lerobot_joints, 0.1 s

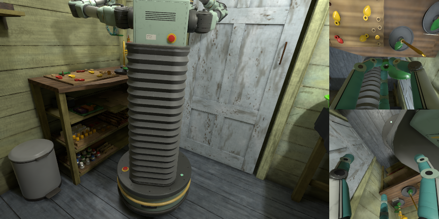R joints 103 27 -49 140 -98 138 162, 239 -138 1171, 0 0 -100, 0 100 0, 142, tips 0 -82 147, 71 41 147, -71 41 147. L joints 107 70 -82 106 -134 145 -14, 408 412 1127, -1 -1 -100, 100 8 -1, 20, tips 0 21 146, 11 -6 147, -18 -10 146. Torso joints 385. Base. Camera -997 -95 1117, 92 5 -39, 8 -100 6
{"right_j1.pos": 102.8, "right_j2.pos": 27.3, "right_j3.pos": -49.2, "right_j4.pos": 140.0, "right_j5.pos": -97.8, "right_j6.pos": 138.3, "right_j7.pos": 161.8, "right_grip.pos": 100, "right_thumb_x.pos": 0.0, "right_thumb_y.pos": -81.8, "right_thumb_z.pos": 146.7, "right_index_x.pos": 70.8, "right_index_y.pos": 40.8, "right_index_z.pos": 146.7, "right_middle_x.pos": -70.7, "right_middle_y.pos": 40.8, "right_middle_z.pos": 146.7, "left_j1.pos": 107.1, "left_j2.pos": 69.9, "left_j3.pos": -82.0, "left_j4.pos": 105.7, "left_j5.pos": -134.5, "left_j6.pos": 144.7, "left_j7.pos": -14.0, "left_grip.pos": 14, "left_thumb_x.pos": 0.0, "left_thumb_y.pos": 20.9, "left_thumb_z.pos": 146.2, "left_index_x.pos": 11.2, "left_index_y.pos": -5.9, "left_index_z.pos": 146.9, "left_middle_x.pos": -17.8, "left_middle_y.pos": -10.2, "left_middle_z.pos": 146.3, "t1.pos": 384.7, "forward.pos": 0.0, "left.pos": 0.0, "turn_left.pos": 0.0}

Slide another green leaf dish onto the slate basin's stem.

{"right_j1.pos": 102.8, "right_j2.pos": 27.3, "right_j3.pos": -49.2, "right_j4.pos": 139.8, "right_j5.pos": -97.7, "right_j6.pos": 138.3, "right_j7.pos": 161.7, "right_grip.pos": 100, "right_thumb_x.pos": 0.0, "right_thumb_y.pos": -81.8, "right_thumb_z.pos": 146.7, "right_index_x.pos": 70.7, "right_index_y.pos": 40.8, "right_index_z.pos": 146.8, "right_middle_x.pos": -70.7, "right_middle_y.pos": 40.8, "right_middle_z.pos": 146.8, "left_j1.pos": 110.5, "left_j2.pos": 62.8, "left_j3.pos": -87.1, "left_j4.pos": 97.2, "left_j5.pos": -132.4, "left_j6.pos": 141.0, "left_j7.pos": -31.6, "left_grip.pos": 4, "left_thumb_x.pos": 0.0, "left_thumb_y.pos": 12.0, "left_thumb_z.pos": 142.4, "left_index_x.pos": -0.3, "left_index_y.pos": 0.9, "left_index_z.pos": 140.7, "left_middle_x.pos": -7.6, "left_middle_y.pos": -4.4, "left_middle_z.pos": 141.3, "t1.pos": 384.1, "forward.pos": 0.0, "left.pos": 0.0, "turn_left.pos": 0.0}
